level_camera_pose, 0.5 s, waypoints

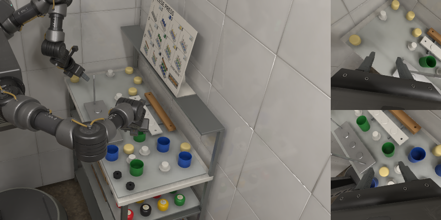R -29 1078 1264, 1 81 58, 100 1 -3, 70. L -317 1076 1646, 37 78 50, 81 -1 -59, 60. Base. Camera 1219, 6 60 80, 100 -9 0
R493769566501581558600501497070 L421769661537578550581499441060 B500500500

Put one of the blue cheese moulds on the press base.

R521782560527590534578500437070 L411779683502575566600500497060
